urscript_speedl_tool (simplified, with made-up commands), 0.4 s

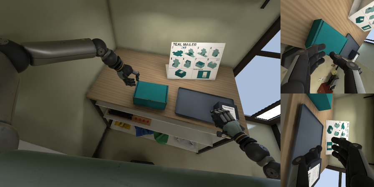R 434 629 298, -27 31 91, -7 -95 30, 26, tips 0 -23 144, 23 20 146, 0 20 146, -23 20 146. L -34 571 508, 51 85 12, 83 -52 19, 10, tips 0 15 145, 23 -13 146, 0 -13 147, -23 -13 146. Base. Head 6 54. Camera 1621, 0 82 58, 100 0 0

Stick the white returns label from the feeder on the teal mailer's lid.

right: speedl(in_tool([-0.146, -0.125, -0.116, 0.00, -0.62, 0.18]), a=5)
right: rq_move(201)
right: set_thumb([0.000, -0.011, 0.003])
right: set_index([0.000, 0.011, 0.002])
right: set_middle([0.000, 0.009, 0.002])
right: set_ring([0.000, 0.007, 0.003])
left: speedl(in_tool([0.056, -0.018, 0.043, -0.06, -0.11, 0.21]), a=5)
left: rq_move(235)
left: set_thumb([0.000, 0.000, 0.000])
left: set_index([0.000, 0.000, 0.000])
left: set_middle([0.000, 0.000, 0.000])
left: set_ring([0.000, 0.000, 0.000])
set_base([0.000, 0.000, 0.000])
set_head([0.00, 0.00])
